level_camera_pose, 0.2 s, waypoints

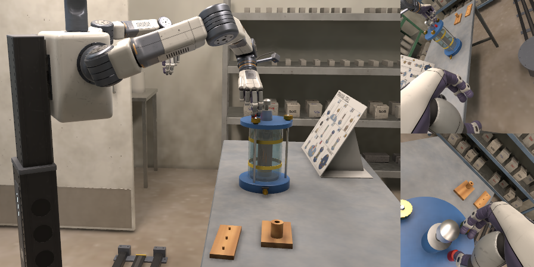R 183 310 1653, 1 100 1, 9 1 -100, 28, tips 16 24 124, 24 67 125, 6 68 126, -10 40 66, -22 39 60. L -150 244 2277, 0 100 0, -37 0 93, 39, tips 15 -20 125, 23 -73 125, 7 -74 125, -10 -40 66, -21 -39 59. Base. Camera 577, 0 23 97, 100 0 0
R546578663501600501509501400028t500500500i500500500m500500500r500500500l500500500 L463561819500600500463500593039t500500500i500500500m500500500r500500500l500500500 B500500500

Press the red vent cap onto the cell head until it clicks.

R546581662500600500509500400026t499502500i499500500r500499500l501501500 Ll500500499
